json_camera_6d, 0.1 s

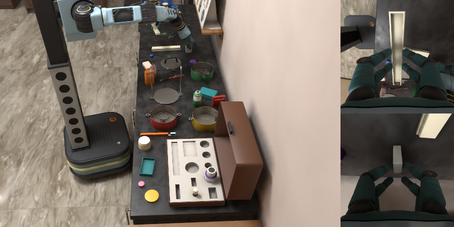R 127 -410 1873, 49 57 66, -19 -67 72, 16, tips 19 -15 131, 19 17 131, -19 17 131, -19 -17 131. L -94 -513 1842, 0 74 68, 96 -19 21, 19, tips 18 17 130, 19 -18 131, -19 -18 130, -19 17 130. Base. Camera 1013, 0 -74 -68
{"right": {"position": [0.127, -0.410, 1.873], "rotation": [-0.850, 0.479, 0.218, -0.190, -0.667, 0.721], "gripper": 0.016, "thumb": [0.019, -0.015, 0.131], "index": [0.019, 0.017, 0.131], "middle": [-0.019, 0.017, 0.131], "ring": [-0.019, -0.017, 0.131]}, "left": {"position": [-0.094, -0.513, 1.842], "rotation": [-0.285, -0.649, 0.705, 0.959, -0.191, 0.211], "gripper": 0.019, "thumb": [0.018, 0.017, 0.130], "index": [0.019, -0.018, 0.131], "middle": [-0.019, -0.018, 0.130], "ring": [-0.019, 0.017, 0.130]}, "base": [0.000, 0.000, 0.000]}

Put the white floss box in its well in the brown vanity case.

{"right": {"position": [0.127, -0.410, 1.873], "rotation": [-0.850, 0.479, 0.218, -0.191, -0.667, 0.721], "gripper": 0.008, "thumb": [0.019, -0.010, 0.131], "index": [0.019, 0.013, 0.131], "middle": [-0.019, 0.013, 0.131], "ring": [-0.019, -0.013, 0.131]}, "left": {"position": [-0.094, -0.513, 1.842], "rotation": [-0.285, -0.649, 0.705, 0.959, -0.191, 0.210], "gripper": 0.004, "thumb": [0.018, 0.009, 0.128], "index": [0.019, -0.002, 0.125], "middle": [-0.019, -0.003, 0.124], "ring": [-0.019, 0.004, 0.125]}, "base": [0.000, 0.000, 0.000]}
